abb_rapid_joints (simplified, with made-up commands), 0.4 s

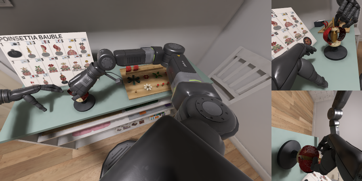R joints 86 50 -83 116 97 -40 -70, 460 -43 926, 57 31 -76, -45 89 3, 13, tips 17 27 107, 17 65 108, 7 44 68, -10 42 61, -22 40 55. L joints 67 21 -43 51 105 -86 -48, 563 85 861, -37 -39 -84, -31 91 -29, 96, tips 15 12 123, 21 -106 124, 4 -106 125, -13 -107 122, -28 -104 102. Torso joints 229. Base. Head -43 49. Camera 100 -53 1308, 40 -44 -80, -67 -74 7
T_ROB_R: MoveAbsJ [86.2,49.7,-82.7,116.4,97.2,-39.9,-69.7], v10, fine, tool0;
T_ROB_R: g_MoveTo 12.6;
T_ROB_R: Set_thumb [16.6,26.8,106.5];
T_ROB_R: Set_index [17.4,64.8,108.4];
T_ROB_R: Set_middle [6.7,44.0,68.3];
T_ROB_R: Set_ring [-10.3,41.5,60.5];
T_ROB_R: Set_little [-21.5,40.3,55.3];
T_ROB_L: MoveAbsJ [66.8,20.7,-42.7,50.9,105.4,-86.1,-48.3], v10, fine, tool0;
T_ROB_L: g_MoveTo 96.0;
T_ROB_L: Set_thumb [15.1,12.0,123.1];
T_ROB_L: Set_index [21.1,-105.7,124.2];
T_ROB_L: Set_middle [4.0,-106.2,125.3];
T_ROB_L: Set_ring [-12.5,-106.9,121.5];
T_ROB_L: Set_little [-28.1,-104.4,102.2];
Set_torso [229.4];
Set_base [0.0,0.0,0.0];
Set_head [-42.5,49.0];

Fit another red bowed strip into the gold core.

T_ROB_R: g_MoveTo 15.9;
T_ROB_R: Set_thumb [16.6,24.1,106.7];
T_ROB_R: Set_index [17.4,67.3,108.5];
T_ROB_R: Set_middle [6.6,44.1,68.2];
T_ROB_R: Set_ring [-10.5,41.8,60.2];
T_ROB_R: Set_little [-21.2,40.3,55.3];
Set_base [0.0,0.1,0.0];
